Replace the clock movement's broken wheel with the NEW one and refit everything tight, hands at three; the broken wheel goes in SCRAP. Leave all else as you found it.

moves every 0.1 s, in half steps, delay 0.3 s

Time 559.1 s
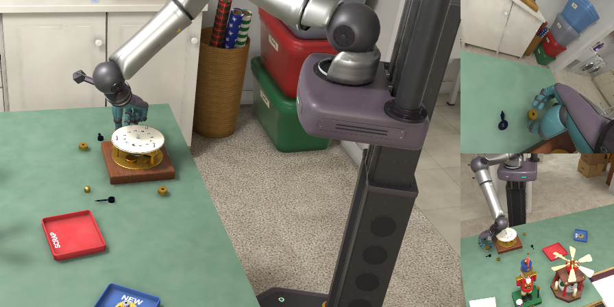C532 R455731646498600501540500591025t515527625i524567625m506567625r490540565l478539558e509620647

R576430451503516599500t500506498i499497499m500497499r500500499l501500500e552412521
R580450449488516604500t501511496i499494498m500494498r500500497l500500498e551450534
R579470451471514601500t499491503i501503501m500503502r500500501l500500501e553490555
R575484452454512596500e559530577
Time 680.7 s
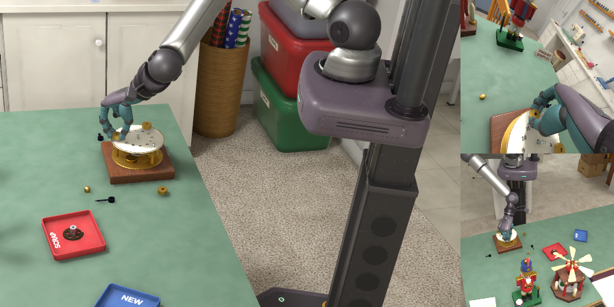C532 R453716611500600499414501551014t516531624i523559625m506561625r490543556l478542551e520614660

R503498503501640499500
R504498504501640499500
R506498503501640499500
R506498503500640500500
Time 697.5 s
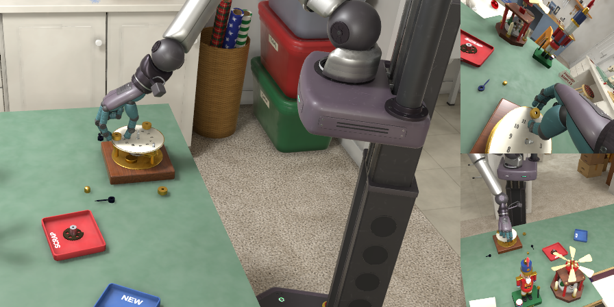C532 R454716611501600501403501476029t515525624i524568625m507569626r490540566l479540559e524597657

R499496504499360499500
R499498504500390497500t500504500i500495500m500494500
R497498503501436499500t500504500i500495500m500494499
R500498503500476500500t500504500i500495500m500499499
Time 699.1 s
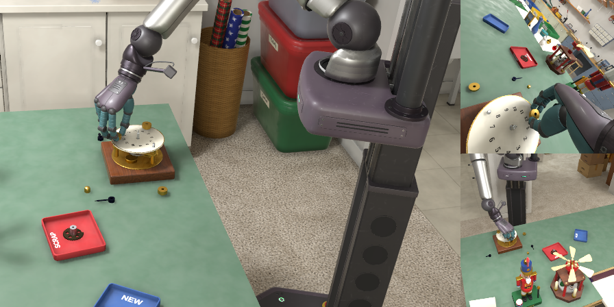C532 R454716611500600500425500434014t516531624i524559625m506561625r490540561l479540555e522594652

R501498501501636501500m499489495r500501498l500501498e462560491
R501498501503638500500
R501498501501640501500e429552439
R501498501503642500500t501518494i498491497m500488495r500501499l500501499
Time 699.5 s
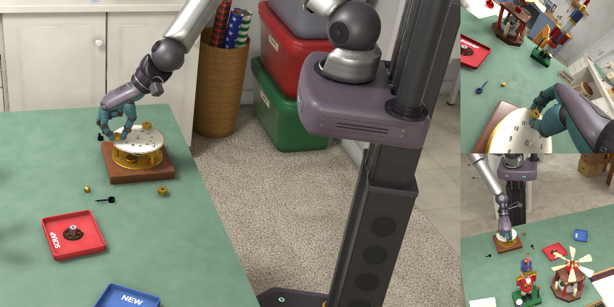C532 R454716611500600499400501510014t515532624i524560625m506562626r490541557l478541552e522604658

R501496501503642500500t501516495i498492497m500489495e434560430
R503496500501640499500t501518494i498491497r500501499
R503496500501640499500r499501499
R503498500501640499500
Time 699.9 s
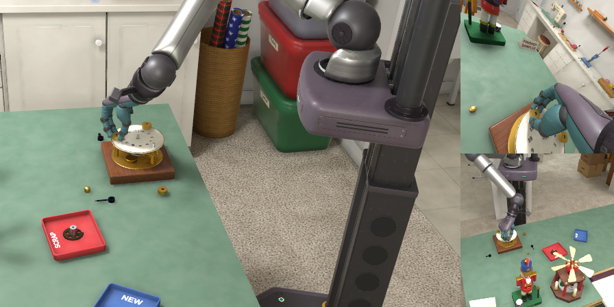C532 R453716611499600499440500580013t515532624i524560625m506561625r490542556l478542551e511612648

R503498500501640499500m500488495e472566454
R504498501500640500500
R504498501500640500500e483548468
R503498500500640500500
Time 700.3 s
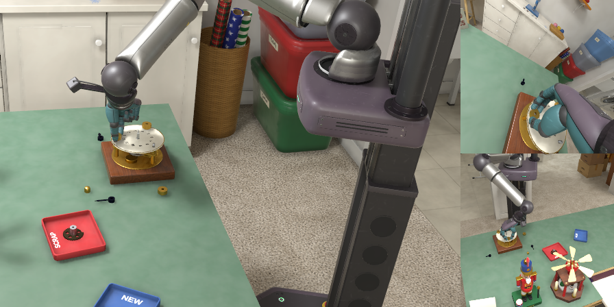C532 R453716611500600500509500600014t516532624i524560625m506561625r490543556l478542551e505620640

R503496500500640500500
R503498500499640501500t499518494
R503498500499640501500
R503498500499640501500
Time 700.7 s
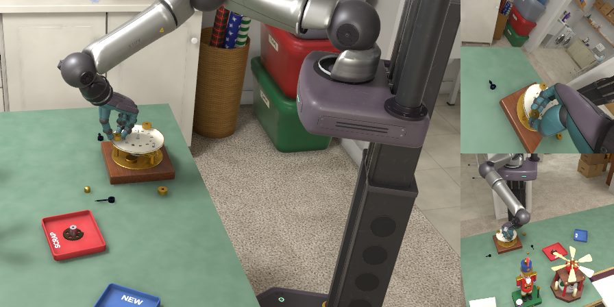C532 R453716611500600501586500551014t516532624i524560625m506561626r489543555l478542551e501632634

R503496500500640500500t498515495i499493498m500490496
R503498500500640500500t498512496i499494498m500492496
R503498500500640500500e578516609
R503498500499640501500i499495498
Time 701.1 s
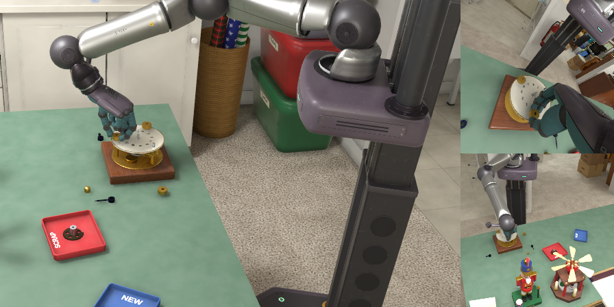C532 R453716611500600500598500481014t516532624i524560625m506561626r489543555l478542551e504636640

R503496500499640501500
R501496501499642501500t499514495m500491496
R500496500499642501500t500513496
R503496500499636501500t501515496i498494499m499490496
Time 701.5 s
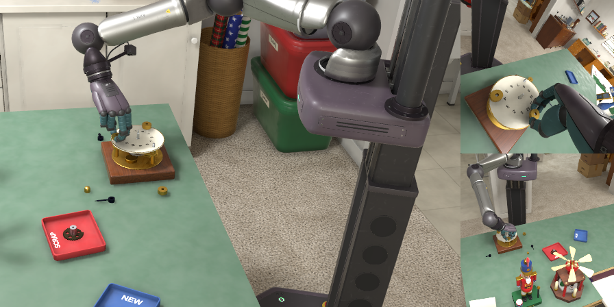C532 R454716611500600501552501415014t515531624i524559625m506561625r489543555l478542551e516639657

R503496500499628501500t502517495i498493498m499488495e545386528
R501498499500614503500t502519493i498492497m499487494
R500496500500578503500t504519493
Ri498494498m499486494
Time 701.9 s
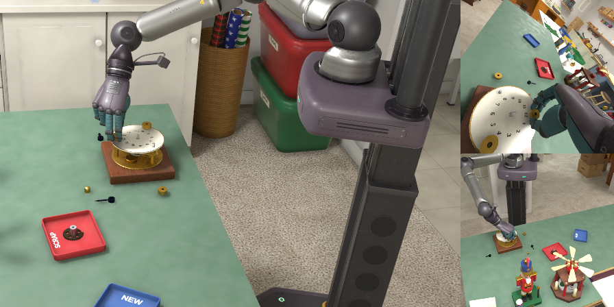C532 R454716611501600501463501407014t513531624i524559625m507562625r489543555l478542551e535628674

R497496506t505518494i499496499
hold
hold
Rt504514496i499496498m498488495
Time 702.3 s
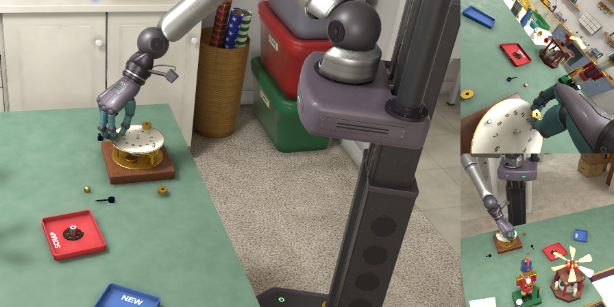C532 R454716610500600500428500431013t512532623i524557624m507563626r489543555l478542551e533613670

Rt501505499i499499500m499496499
Rt500499500i500501500m500501500
Rt500497500i500503500m501503500
Rt500495500i500504500m501505500
Rt501492500i500509500m500506499r500499504l501498503
Rt502495501i499510500m499504499l501497505
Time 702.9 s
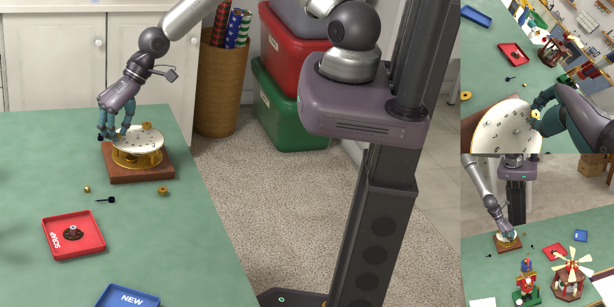C532 R454716611500600499427500431016t513531624i524560625m507565627r489543555l478542551e533612670

R503500500500500500500i500507500m499501499r500498507l501497505
R503498497500498500500i500502500r500499503l500499505
R508484494500484500500i500499500r500500502
R512472490500464500500i500498500r500500502l500500503
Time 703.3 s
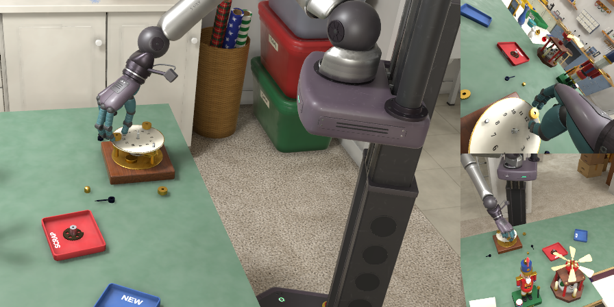C532 R454716611500600500427500431031t514524624i524570625m507570625r490541559l478540554e533612670

R521470484500434500500l501500502
R528476479500410500500r500500502
R533486473500394500500r500500502
R533492471500388500500
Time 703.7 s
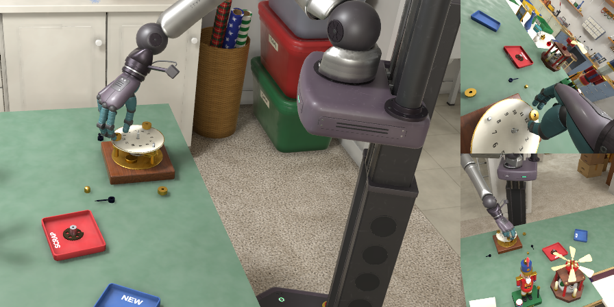C532 R455713610500600500436500423030t515524625i524570625m507570625r490541563l478539559e535615672

R534496469499386499500
R534498469499386499500r500500501
R534500469499388499500
R534502469501388499500
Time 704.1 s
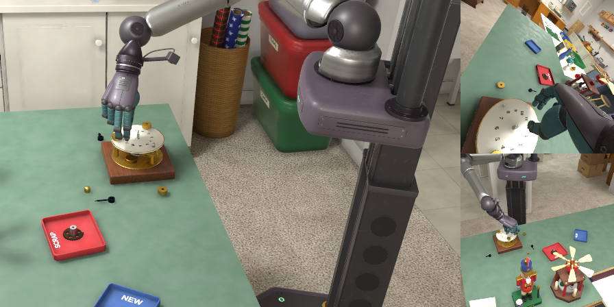C532 R460711606499600501492500400030t515524625i524569625m507570625r490541565l479539560e534629673

R536506471503388500500
R536508471503386500500
R536508471501386499500
R533508471501386499500
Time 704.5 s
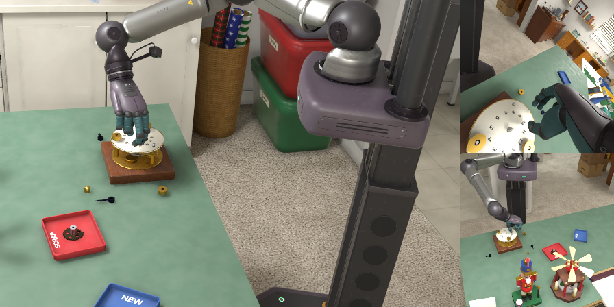C532 R467711600500600500562500422030t515524625i524569625m507570625r490541566l479539560e520634661

R533512471501388499500
R534514472500388500500
R534516472500388500500
R534520472500388500500
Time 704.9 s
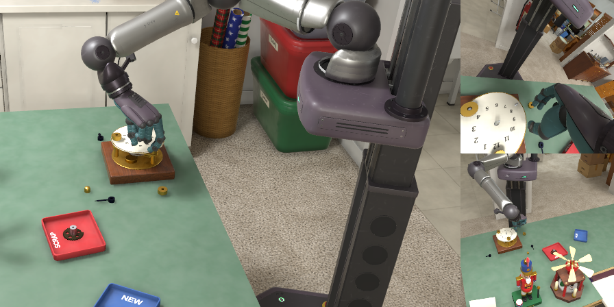C532 R472713596500600500595500470030t515524625i524569625m507570625r490541566l479539560e512633652

R534524472500388500500e467476436
R534530472500388500500e470474436
R536540473500388500500
R535552475500394500500
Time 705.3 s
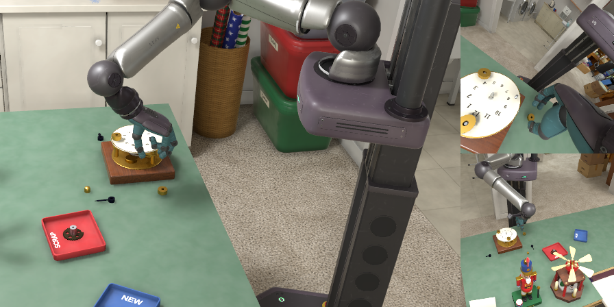C532 R478717590500600500590500543030t515524625i524569625m507570625r490541566l479539560e503630639

R528558479500416500500
R518556487500444500500
R511540494500472500500
hold
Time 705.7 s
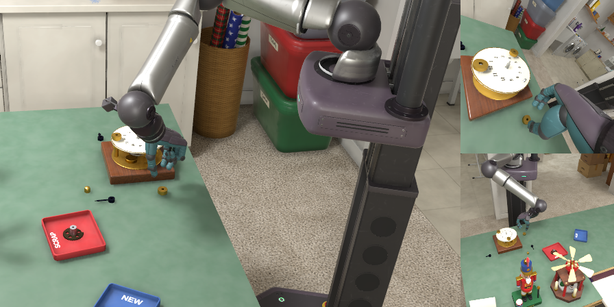C532 R483725586500600500547500588030t515524625i524569625m507570625r490541566l479539560e500627629

hold
R501500501
hold
hold
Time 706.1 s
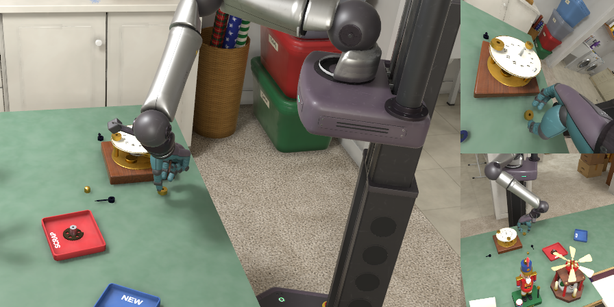C532 R484730585500600500536500593030t515524625i524569625m507570625r490541566l479539560e499629627

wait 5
R502498504
R500498506
hold
hold
hold
R501512501
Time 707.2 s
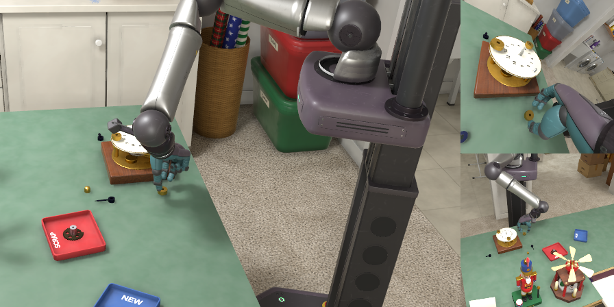C532 R484730585500600500536500593030t515524625i524569625m507570625r490541566l479539560e499629627

R500526503501500501500
R500534503
R501528501t500506500i500496500m499495500
R503518500
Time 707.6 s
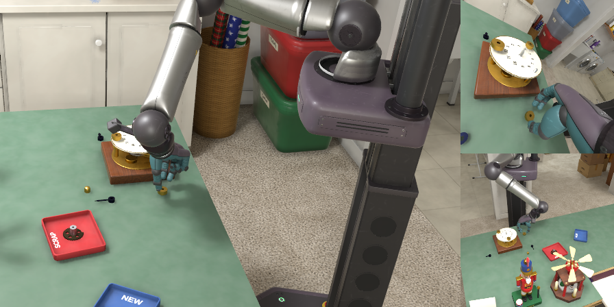C532 R484732586500600500536500593030t515524625i524569625m507570625r490541566l479539560e499630627

R501508501t500506500i500495500m500495500
Rt500505500i500495500m500495500
R501500501t500505500i500495500m500495500
Rt500500499i500495500m500499500
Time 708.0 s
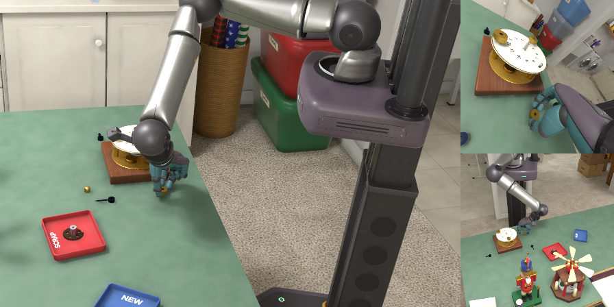C532 R484736586500600501536500593020t515530625i524565625m506565625r490541566l479539560e498633626

Rt500500499i500495500m500501499
Rt501506499i500499500m500497499
R501496501t501514497i499497499m500494498r500500498l500500498
R501480501500496500500t502517496i499496498m500493498r500500497l501500497
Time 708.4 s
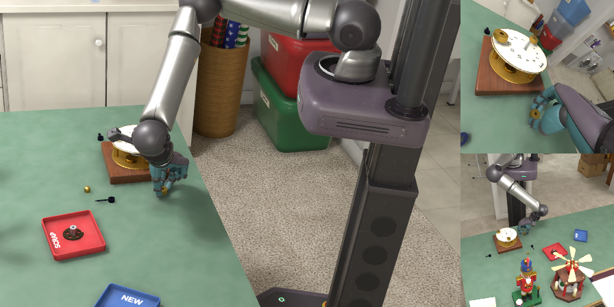C532 R484736586500600501536500593017t515530625i524561626m506563626r490541566l479539560e498633626

R502460504500490500500t501515496
R500438508500466500500t501513496i499494498m499492497r500500497l501501497e506450520
R498426514500440500500r500500497
R496430519500416500500t501513496l500500498
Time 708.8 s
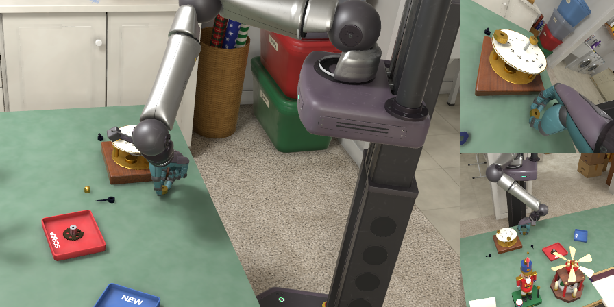C532 R484734586500600501534500594014t515533625i524561625m507563626r490540563l479539557e498631626

R496440521500404500500t501514496m500491497r500500497l500500498
R496454521500400500500t501516495i498493497m500490496l500500498
R495462523500398500500t501518494i498492497r500501497l500501498e531426534
R495468523500400500500m500490496l500501498e538430544
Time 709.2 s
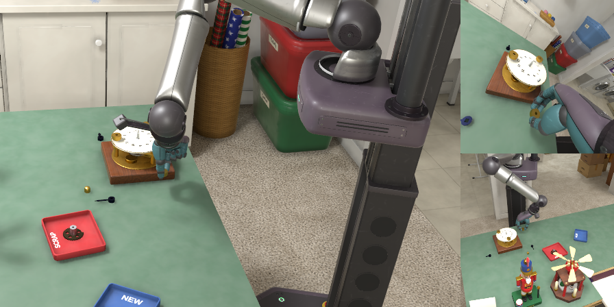C532 R483723588500600500500500600014t515533625i524560625m506563626r490540561l479540555e500622629

R495472523500400500500r500501498e545432551
R496474521500400500500r500501498l500501499e551432554
R496478521500398500500e558432558
R496480521500398500500e567436560
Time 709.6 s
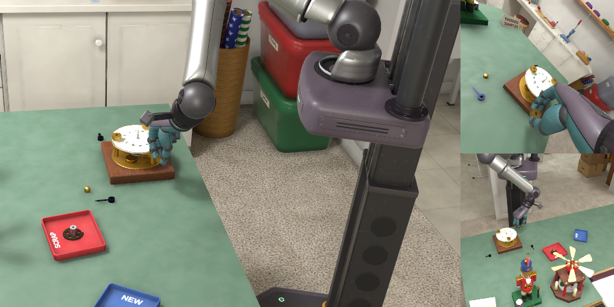C532 R482716592500600500437500578014t515533625i523560625m506563626r490541557l478541552e506605637

R495482523500398500500e574442561
R495484523500398500500e575448560
R495486523500398500500r500501500l500500499e575456557
R494486521499398501500
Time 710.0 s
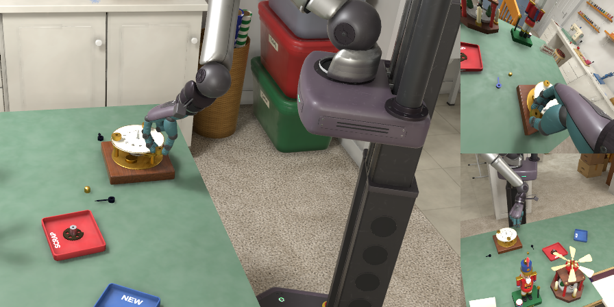C532 R480713595500600500404500528014t515533625i523560625m507563626r490542556l478542551e517594646

R492488523499400501500
R492490523497400500500
R494492524499400499500
R494494524499398499500i499493498m499489495
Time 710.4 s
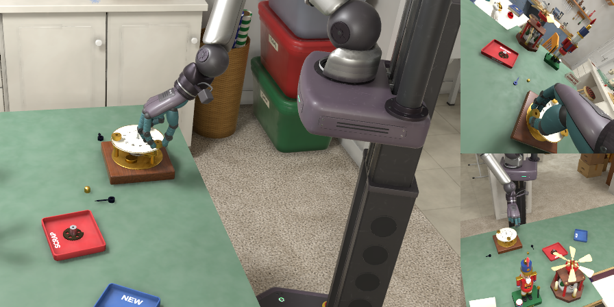C532 R479711598500600501403500475014t515533625i523560625m507563626r490543556l478542551e526588653

R494496524500398500500
R494498524500400500500e501546528
R494500521500402500500e485548516
R494504519499408499500e470550505
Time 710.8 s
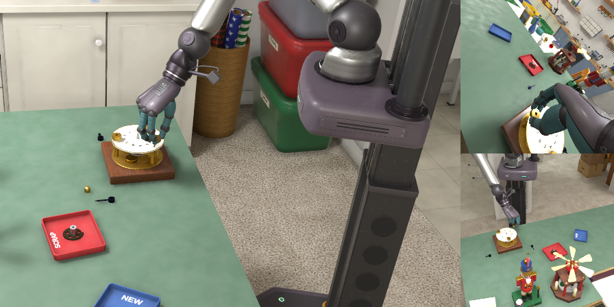C532 R478710603500600501440501420013t515533625i523560625m506562625r490543556l478541551e535590662

R495508517499418499500
R498508511499444499500
hold
hold
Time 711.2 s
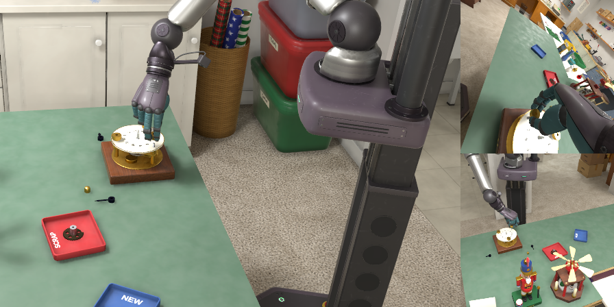C532 R477710606499600501486501401013t515533625i524560625m506562625r490543556l478541551e533596664

hold
hold
hold
hold
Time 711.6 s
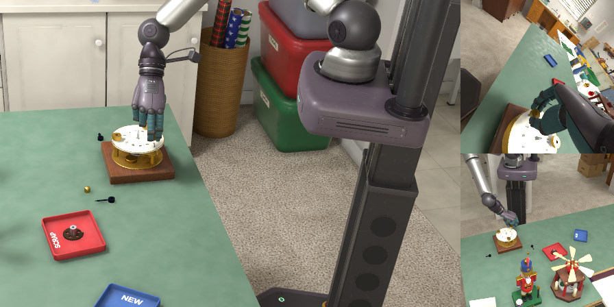C532 R477711607500600500504500400013t515533625i524560625m506562625r490543556l478541551e530600664

R503498497
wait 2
R501500499
hold
Rt500517494
hold
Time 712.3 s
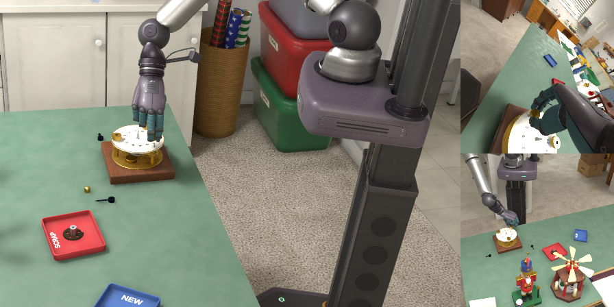C532 R477711607500600500504500400013t515533625i524560625m506562625r490543556l478541551e530600664

hold
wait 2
R503504500
R504510498
R504514498
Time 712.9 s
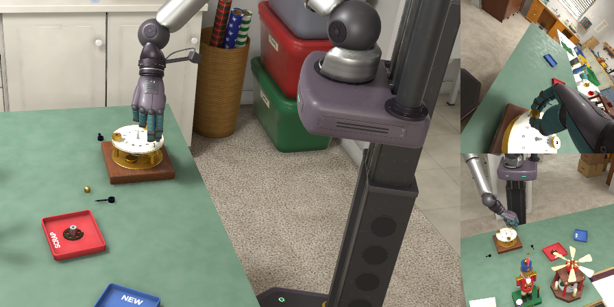C532 R477712607500600500504500400013t515533624i523560625m506562625r490543556l478541551e530600664

R504514498
R503514500
R503514500
R503510500
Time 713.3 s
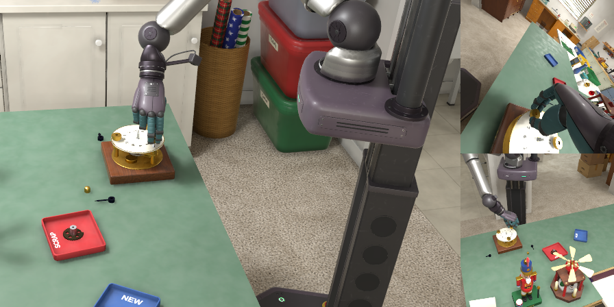C532 R477713607500600500504500400013t515533624i523560625m506562625r490543556l478541551e529601664

hold
hold
hold
R501500499500546500500t501520493i499492497m500487494
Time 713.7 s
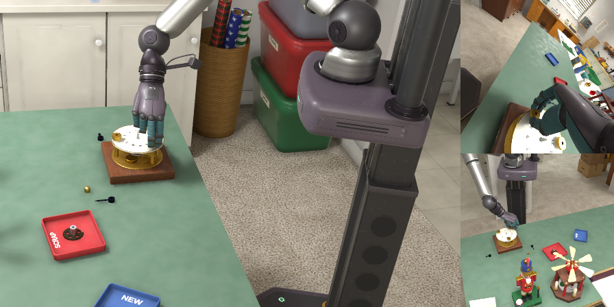C532 R477716607500600500504500400014t515533624i523560625m506562625r490543556l478541551e529603664

R501500499500592500500t501521493
R503498497500630500500t501522492
R501498496500640500500
R501498496500642500500
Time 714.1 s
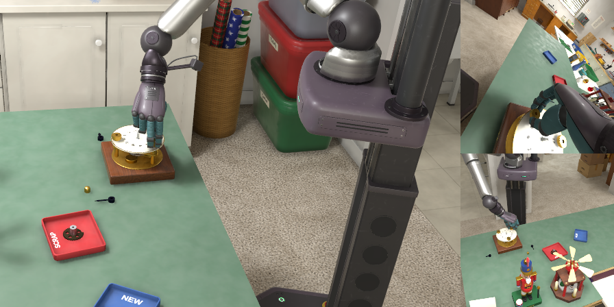C532 R477716606500600500483500402013t515532625i524559625m507562625r490543556l478541551e531601665

R500498497501640501500e478470465
R500498497501640501500
R499498499501640501500
R500498500501640501500
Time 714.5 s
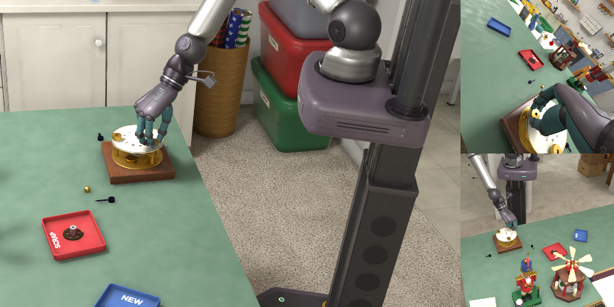C532 R477716606500600499416500446013t514532625i524559625m507562625r490543556l478541551e533593662

R500498500503640500500e420536439
R501498499503642500500
R500498500503642500500
R500498500503642500500t503523492e433560443
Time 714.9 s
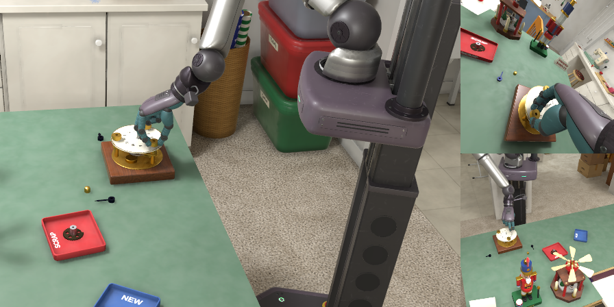C532 R477716606500600499403500526013t514532625i524559625m507562625r490543556l478541551e522595654

R500498500501640499500
R503498500500640500500
R503498500500640500500e467564474
R503498500500640500500
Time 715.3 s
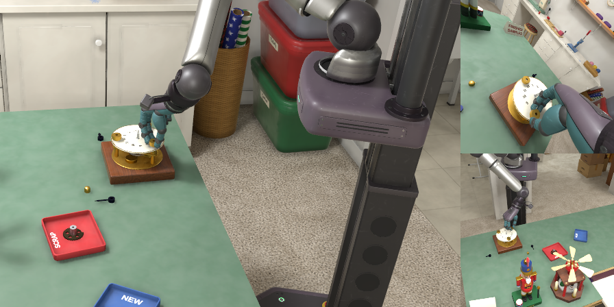C532 R476716606500600500455500590013t514532625i524559625m507562625r490543556l478541551e511605645

R501498501500640500500
R501498501500640500500m498486494
R501498501500640500500e503552520
R504498501499640499500
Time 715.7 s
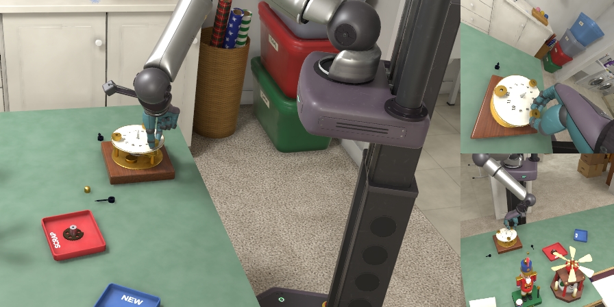C532 R476716606499600500527500596013t515533625i524559625m507562625r490543556l478541551e507613642

R504498501497640500500
R504498501499640501500
R504498501499640501500
R504498501500640500500e562524580
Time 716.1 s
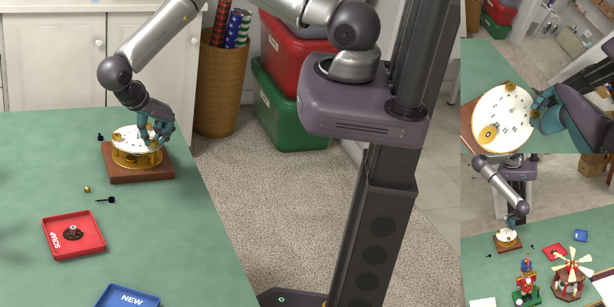C532 R476716607500600501589500545013t515533625i524560625m505562625r490543556l478541551e507621644

R506498500499640499500
R506498500500640500500
R504498498499640501500
R504498498499640501500
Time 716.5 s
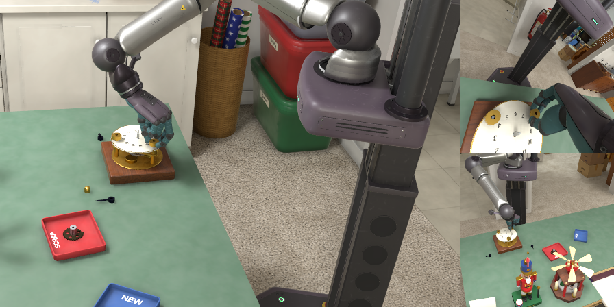C532 R477716607500600501593501464013t516533625i524560625m505562625r490543556l478541551e514626655

R504498498499640501500
R503498497499640501500t501521492
R503498497499640501500t500516495i499494498m500490495
R503498497499636501500t500506499i500498500m500496499
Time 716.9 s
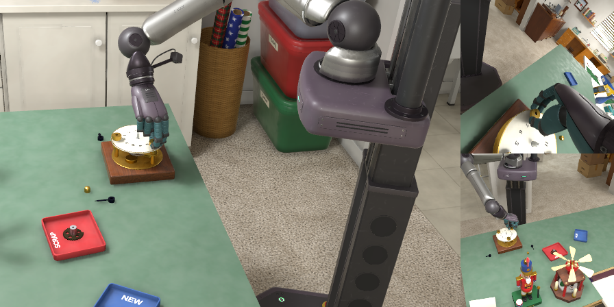C532 R477716607500600501536501407013t516533625i524560625m505562625r490543556l478541551e529626670

R504500496500628500500t500499500i500501500m500501500
R503498497500596503500t500497500i500503500m500503500
R503498500500554503500t501495500i500505500m500505500
Rt501492499i500507500m500507499r500499502l501499503
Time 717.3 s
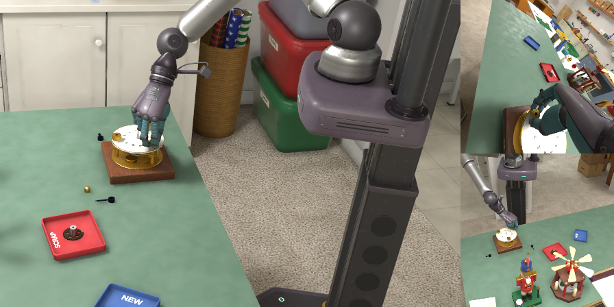C532 R477716606501600500456501410014t515532625i524560625m505562625r490543556l478541551e542614676

Rt500495499i500506500m501505500r500498506l500499503
Rm501502500r500499504l501498506
Rm501499500r500499503l500499503
R500498500t500501500r500500502
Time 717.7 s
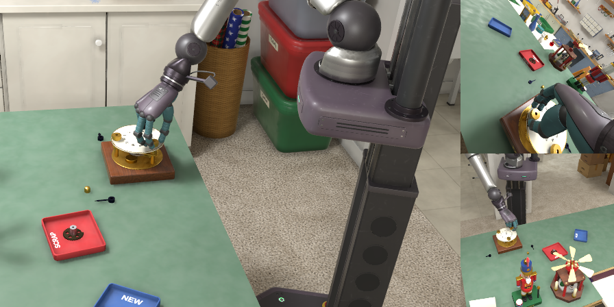C532 R477716606500600500429500430029t516525624i524567625m505570625r490542558l478541553e536596666

R499498501500498500500m500499500l500500502
R500500500500470500500r500500502
R500500500501432499500r500500502e550614575
R500500503500396500500r500500502l501500502
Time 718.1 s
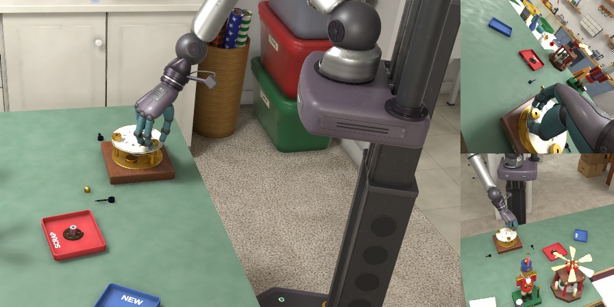C532 R477716606500600500429500429029t515525624i524568625m506569625r490541562l478539556e536596666

R499496504500374500500r500500502
R500498503499364499500
R501498499499360499500r500499501l500500501
R500498497499360499500r500499501
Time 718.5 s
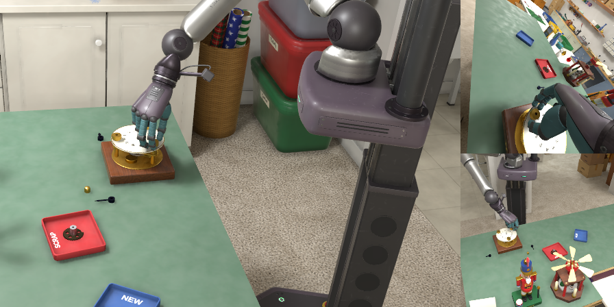C532 R477716606500600501463501407028t515525624i524568625m506569625r490541564l479539558e542611675

R501498496500360500500
R501498496501358499500
R501498496501358499500
R500498497503358497500
